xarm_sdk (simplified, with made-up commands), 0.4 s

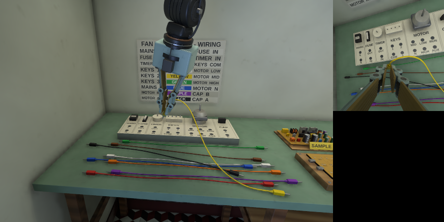R 417 -640 179, 17 -25 -95, -93 27 -24, 11. Base. Camera 361 2 416, 8 -93 -36, -100 -8 1
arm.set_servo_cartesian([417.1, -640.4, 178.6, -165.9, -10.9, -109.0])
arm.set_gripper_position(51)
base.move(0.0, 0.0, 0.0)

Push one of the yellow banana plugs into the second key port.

arm.set_servo_cartesian([378.1, -702.7, 170.1, -174.2, -25.5, -97.7])
arm.set_gripper_position(27)
base.move(-0.2, 0.0, 0.0)
